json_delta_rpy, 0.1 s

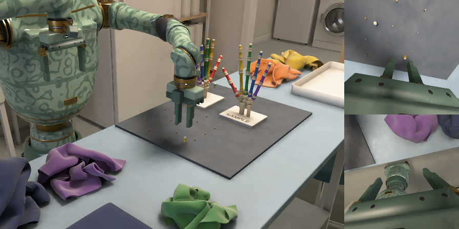R 381 -157 1040, 0 0 -100, 0 -100 0, 110. L 634 85 878, 0 1 -100, 100 1 0, 32. Base. Camera 1269 -737 1391, -58 70 -43, 76 65 2

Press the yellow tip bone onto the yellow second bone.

{"left": {"position": {"x": 3.1, "y": -1.4, "z": -4.8}}}
